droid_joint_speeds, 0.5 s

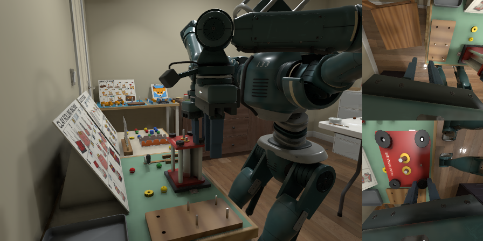R joints 126 -12 -122 88 -46 59 154, 370 106 160, 0 0 -100, -98 -22 0, 24. L joints 126 63 -120 96 -74 91 19, 454 371 227, 0 0 -100, -17 -99 0, 29. Torso joints 365. Base. Camera 633 746 372, -29 -93 -22, -95 30 -1

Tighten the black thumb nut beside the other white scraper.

[0.00, 0.00, 0.00, 0.00, 0.01, 0.00, 0.01, 0.65, 0.00, 0.00, 0.00, 0.00, 0.00, 0.00, 0.00, 0.74, 0.000, 0.000, 0.000, 0.000]
